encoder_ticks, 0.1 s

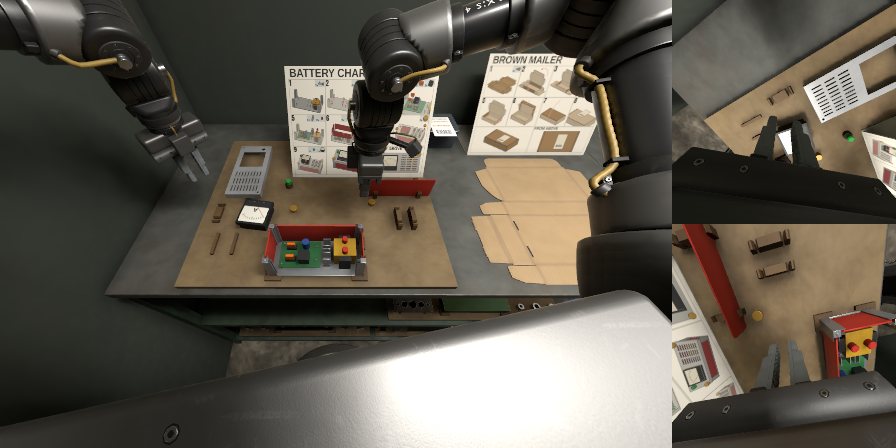R joints 116 21 -115 110 -67 17 -81, 493 -155 133, 0 0 -100, -98 19 0, 13. L joints 121 20 -128 87 -65 30 10, 589 230 166, 0 0 -100, 59 -81 0, 21. Torso joints 718. Base. Head -11 55. Camera 121 -14 543, 56 -11 -82, -19 -98 0
3368,2282,736,3300,1286,2247,1125,13,3420,2275,586,3033,1312,2391,2158,21,718,0,0,2048,1923,2674

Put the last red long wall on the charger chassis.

3377,2343,692,3260,1284,2255,1016,13,3418,2275,586,3033,1312,2390,2157,21,719,0,0,2048,1923,2674
